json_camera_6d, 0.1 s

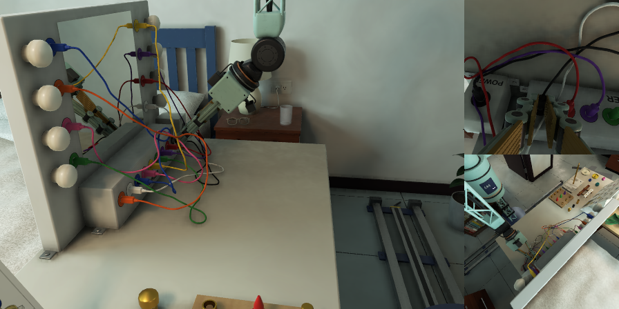R -139 -57 1119, -69 60 40, -17 40 -90, 12. Camera 479, -2 -91 -41
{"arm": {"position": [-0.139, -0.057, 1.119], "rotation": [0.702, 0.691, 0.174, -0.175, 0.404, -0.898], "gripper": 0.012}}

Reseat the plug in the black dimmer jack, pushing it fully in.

{"arm": {"position": [-0.148, -0.058, 1.120], "rotation": [0.694, 0.697, 0.181, -0.174, 0.407, -0.897], "gripper": 0.000}}
